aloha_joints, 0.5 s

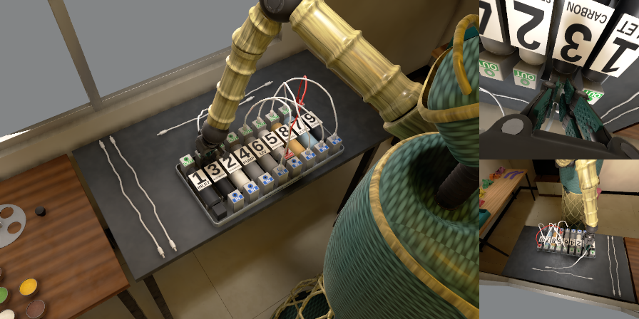R joints 116 2 15 106 -115 -25 134, 755 -131 108, 37 -12 -92, 32 95 0, 12. Torso joints 823. Base. Camera 138 497 1295, 34 -47 -82, -80 -61 2
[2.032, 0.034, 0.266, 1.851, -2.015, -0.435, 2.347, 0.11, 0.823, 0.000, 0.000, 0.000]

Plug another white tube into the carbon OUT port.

[2.031, 0.034, 0.265, 1.850, -2.014, -0.434, 2.347, 0.22, 0.823, 0.000, 0.000, 0.000]
